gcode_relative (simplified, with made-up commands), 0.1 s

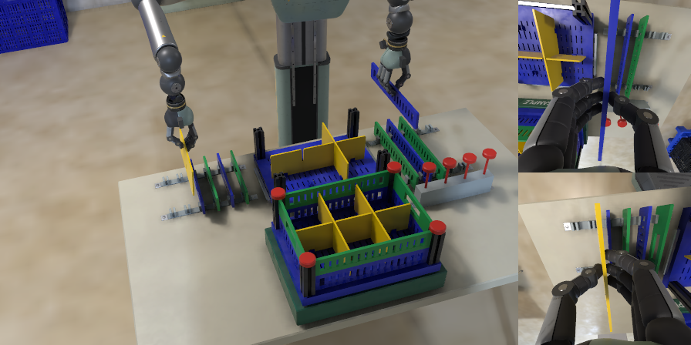R 479 -496 197, 0 1 -100, -15 99 1, 0, tips 0 -9 144, 23 7 147, 0 7 146, -23 7 146. L 461 203 315, 1 1 -100, -15 99 1, 2, tips 0 12 144, 23 -8 146, 0 -8 145, -23 -8 146. Base. Camera 1978 -348 1314, -76 5 -65, 11 99 -6

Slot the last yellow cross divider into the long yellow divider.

T1 G91 G1 X-1.8 Y26.2 Z11.3 A0.5 B-0.1 C0.0 S0.0
T2 G91 G1 X0.0 Y0.0 Z0.0 A0.0 B0.0 C0.0 S0.0
